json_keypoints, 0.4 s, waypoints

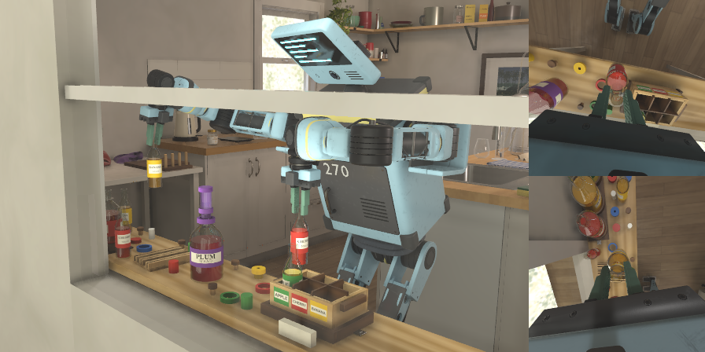R 387 -625 383, 4 -20 -98, -99 -15 -1, 25. L 295 -33 230, 0 0 -100, 3 100 0, 25. Base. Camera 1438 978 599, -69 -70 -18, -71 70 0
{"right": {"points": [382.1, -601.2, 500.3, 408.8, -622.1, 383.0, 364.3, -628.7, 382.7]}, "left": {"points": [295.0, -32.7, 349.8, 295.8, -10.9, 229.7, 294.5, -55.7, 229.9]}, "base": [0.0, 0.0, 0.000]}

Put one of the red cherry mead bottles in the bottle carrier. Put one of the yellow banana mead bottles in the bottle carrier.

{"right": {"points": [381.4, -601.3, 501.4, 401.6, -623.2, 384.1, 370.3, -627.8, 383.8]}, "left": {"points": [294.5, -32.9, 351.0, 295.2, -17.4, 230.9, 294.2, -49.5, 231.1]}, "base": [0.0, 47.0, -0.002]}
